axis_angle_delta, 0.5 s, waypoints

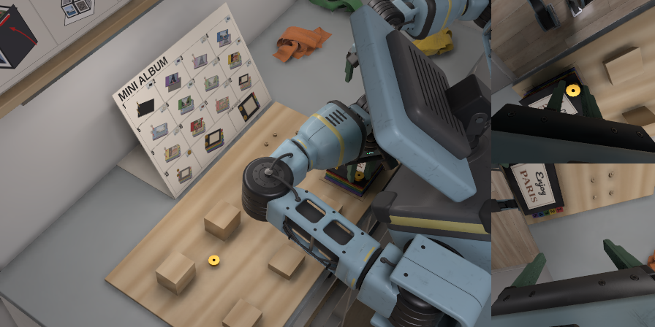R 431 -280 155, 0 -1 -100, 100 0 0, 110. L 342 -83 65, 2 1 -100, 66 75 2, 30. Base. Camera 15 846 1224, 37 -53 -76, -82 -58 0

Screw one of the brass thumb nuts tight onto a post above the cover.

right position: 0.0 0.0 0.0
left position: -0.1 0.0 0.1; rotation: -0.01 -0.01 1.00 67.4
base: 0.0 0.0 0.0
